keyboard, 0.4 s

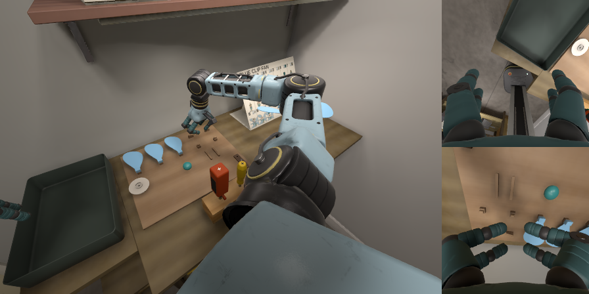R -90 466 563, -11 99 10, -74 -1 -67, 22, tips 19 -19 109, 19 19 109, -19 19 109, -19 -19 109. L -426 326 90, 0 100 0, 47 0 88, 112, tips 19 66 131, 19 -66 131, -19 -66 131, -19 66 131. Base. Head -62 45. Camera 1404, 0 71 71, 100 0 0

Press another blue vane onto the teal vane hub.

R> a77 f56 s3 e6 l1 x1
